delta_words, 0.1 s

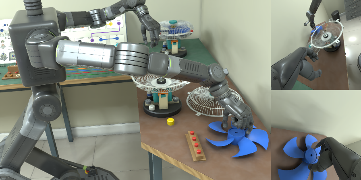R 321 629 840, 0 100 0, 83 0 -56, 44, tips 15 7 125, 15 87 126, 6 44 74, -10 40 66, -21 39 59. L 36 460 1342, 0 100 0, -60 0 80, 37, tips 15 -21 124, 24 -72 125, 6 -73 125, -10 -40 66, -21 -39 60. Camera 688, -3 47 88, 100 7 0

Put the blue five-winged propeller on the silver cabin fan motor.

R down 9 away 1 ccw 1 close 1t500500500i500500500m500500500l500500500 L right 0t500500500i500501500m500500500r500500500l500500500
